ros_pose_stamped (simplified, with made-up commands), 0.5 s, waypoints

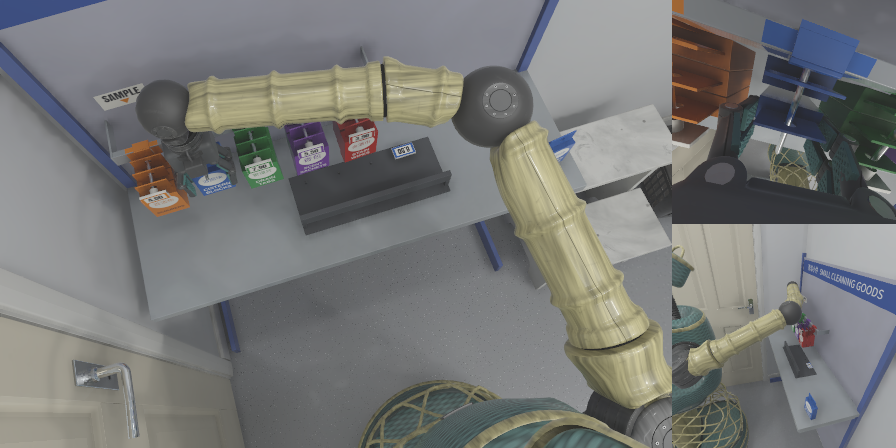R 772 221 205, -1 0 -100, -14 -99 0, 69. Camera 257 143 1115, 33 -10 -94, -43 -90 -5
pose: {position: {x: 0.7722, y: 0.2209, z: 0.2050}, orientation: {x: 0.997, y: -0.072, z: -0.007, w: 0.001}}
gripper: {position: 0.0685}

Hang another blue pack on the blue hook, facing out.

pose: {position: {x: 0.7823, y: 0.2195, z: 0.2033}, orientation: {x: 0.997, y: -0.072, z: -0.005, w: 0.001}}
gripper: {position: 0.0666}
